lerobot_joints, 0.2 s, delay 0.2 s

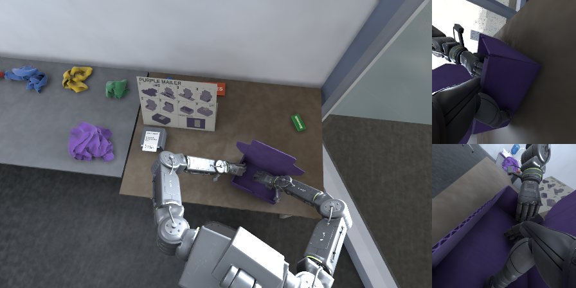R joints 72 19 -132 73 -16 11 87, 459 -41 13, 1 3 -100, 17 98 3, 81, tips 13 -8 102, 18 89 104, 3 90 105, -11 90 102, -24 88 86. L joints 60 37 -114 83 -32 -5 52, 492 103 23, 56 -2 -83, 3 100 0, 5, tips 11 -30 103, 17 -48 104, 4 -49 104, -11 -50 102, -23 -49 92. Torso joints 843. Base. Camera 106 72 1374, 32 14 -94, 37 -93 -1
{"right_j1.pos": 71.9, "right_j2.pos": 19.3, "right_j3.pos": -132.5, "right_j4.pos": 72.6, "right_j5.pos": -16.5, "right_j6.pos": 10.6, "right_j7.pos": 87.1, "right_grip.pos": 100, "right_thumb_x.pos": 13.3, "right_thumb_y.pos": -8.4, "right_thumb_z.pos": 101.9, "right_index_x.pos": 17.8, "right_index_y.pos": 88.7, "right_index_z.pos": 104.0, "right_middle_x.pos": 2.9, "right_middle_y.pos": 90.5, "right_middle_z.pos": 105.4, "right_ring_x.pos": -10.8, "right_ring_y.pos": 89.7, "right_ring_z.pos": 102.4, "right_little_x.pos": -23.7, "right_little_y.pos": 88.0, "right_little_z.pos": 85.6, "left_j1.pos": 59.6, "left_j2.pos": 37.0, "left_j3.pos": -113.9, "left_j4.pos": 83.0, "left_j5.pos": -31.6, "left_j6.pos": -4.7, "left_j7.pos": 52.0, "left_grip.pos": 7, "left_thumb_x.pos": 10.6, "left_thumb_y.pos": -30.5, "left_thumb_z.pos": 103.3, "left_index_x.pos": 17.0, "left_index_y.pos": -47.7, "left_index_z.pos": 103.9, "left_middle_x.pos": 3.5, "left_middle_y.pos": -49.1, "left_middle_z.pos": 104.0, "left_ring_x.pos": -10.6, "left_ring_y.pos": -49.5, "left_ring_z.pos": 101.6, "left_little_x.pos": -22.8, "left_little_y.pos": -49.3, "left_little_z.pos": 91.7, "t1.pos": 843.4, "forward.pos": 0.0, "left.pos": 0.0, "turn_left.pos": 0.0}

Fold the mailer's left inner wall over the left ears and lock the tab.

{"right_j1.pos": 71.4, "right_j2.pos": 18.5, "right_j3.pos": -133.1, "right_j4.pos": 71.2, "right_j5.pos": -16.2, "right_j6.pos": 11.2, "right_j7.pos": 87.5, "right_grip.pos": 87, "right_thumb_x.pos": 15.4, "right_thumb_y.pos": -6.9, "right_thumb_z.pos": 102.5, "right_index_x.pos": 17.9, "right_index_y.pos": 88.7, "right_index_z.pos": 104.0, "right_middle_x.pos": 3.9, "right_middle_y.pos": 78.6, "right_middle_z.pos": 107.3, "right_ring_x.pos": -10.8, "right_ring_y.pos": 89.6, "right_ring_z.pos": 102.5, "right_little_x.pos": -23.1, "right_little_y.pos": 88.3, "right_little_z.pos": 85.2, "left_j1.pos": 53.4, "left_j2.pos": 37.4, "left_j3.pos": -106.2, "left_j4.pos": 80.1, "left_j5.pos": -36.1, "left_j6.pos": -1.2, "left_j7.pos": 50.0, "left_grip.pos": 0, "left_thumb_x.pos": 13.7, "left_thumb_y.pos": -41.0, "left_thumb_z.pos": 99.9, "left_index_x.pos": 17.0, "left_index_y.pos": -45.0, "left_index_z.pos": 102.9, "left_middle_x.pos": 3.5, "left_middle_y.pos": -49.5, "left_middle_z.pos": 103.4, "left_ring_x.pos": -10.5, "left_ring_y.pos": -48.5, "left_ring_z.pos": 101.4, "left_little_x.pos": -22.9, "left_little_y.pos": -49.3, "left_little_z.pos": 91.4, "t1.pos": 841.1, "forward.pos": -0.2, "left.pos": 0.1, "turn_left.pos": 0.0}
